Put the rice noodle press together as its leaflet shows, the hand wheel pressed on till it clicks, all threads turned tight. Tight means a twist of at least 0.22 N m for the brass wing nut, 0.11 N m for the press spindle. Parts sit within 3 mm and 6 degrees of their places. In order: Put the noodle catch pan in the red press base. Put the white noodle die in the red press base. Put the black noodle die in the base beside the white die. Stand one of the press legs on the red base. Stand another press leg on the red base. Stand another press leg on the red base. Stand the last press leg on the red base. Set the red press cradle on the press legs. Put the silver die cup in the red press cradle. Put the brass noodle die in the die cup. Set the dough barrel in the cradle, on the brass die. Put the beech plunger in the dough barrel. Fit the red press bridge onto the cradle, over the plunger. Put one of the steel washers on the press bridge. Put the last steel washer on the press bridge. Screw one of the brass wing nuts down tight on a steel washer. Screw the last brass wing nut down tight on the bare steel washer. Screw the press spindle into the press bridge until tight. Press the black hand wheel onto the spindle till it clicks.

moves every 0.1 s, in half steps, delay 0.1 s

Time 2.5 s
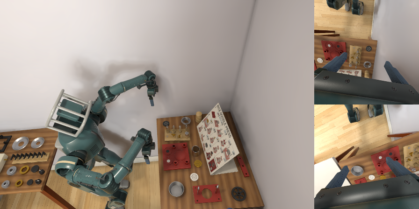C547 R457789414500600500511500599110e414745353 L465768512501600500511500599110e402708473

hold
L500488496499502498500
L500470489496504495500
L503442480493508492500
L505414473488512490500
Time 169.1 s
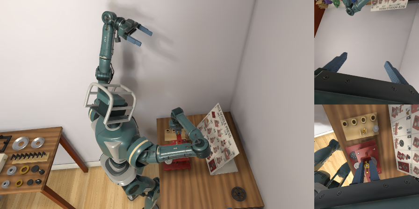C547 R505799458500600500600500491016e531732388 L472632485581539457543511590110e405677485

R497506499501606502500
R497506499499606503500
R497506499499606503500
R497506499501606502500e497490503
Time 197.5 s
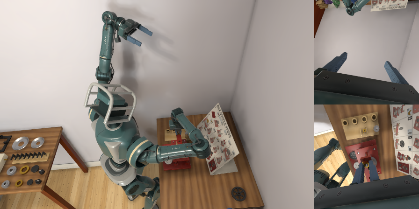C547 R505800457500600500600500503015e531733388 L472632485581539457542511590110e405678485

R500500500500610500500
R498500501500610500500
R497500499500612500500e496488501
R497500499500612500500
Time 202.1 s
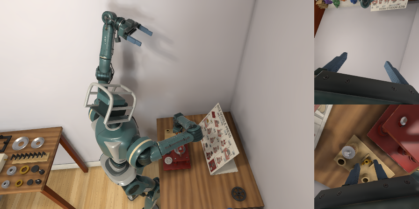C547 R508845484500600500444500417040e527750423 L472632485581539457542511590110e405678485

R500514500
R500508500
hold
hold
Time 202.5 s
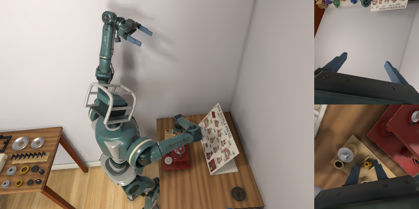C547 R508848484500600500444500417040e527752424 L472632485581539457543511590110e405678485

R500500500500500500460
hold
hold
hold
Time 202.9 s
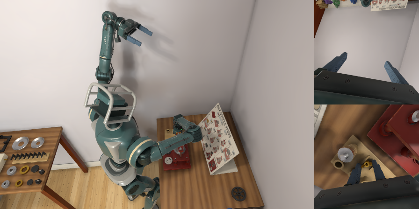C547 R508848484500600500444500417033e527752424 L472632485581539457543511590110e405678485

R500498500
R500482500
R500462500500498500500
R500432500500488500500
R499410498500478500500
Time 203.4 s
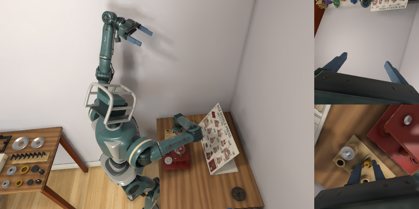C547 R508846484500600500444500417032e527750423 L472632485581539457543511590110e405678485

R503402497500470500500
R505406490498466501500e504446471
R512416474498464501500e505448457
R521428458500464500500
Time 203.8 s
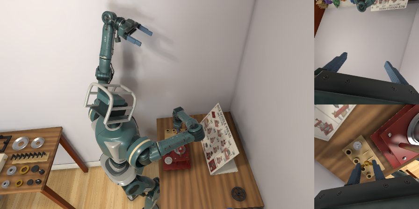C547 R508825483500600500462500408032e529739417 L472632486581539457543511590110e405677484

R528442438500464500500
R536450425498464501500
R536454420498464501500
R531456418498464501500
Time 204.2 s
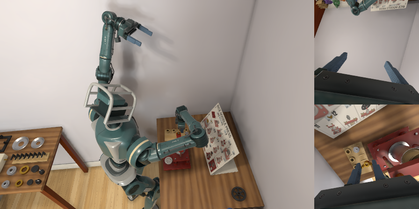C547 R514811471500600501488501401032e531733401 L472632485581539457543511590110e405678485

R519458418500462500500
R503458418500462500500
R486456418497464499500
R474456418497464499500
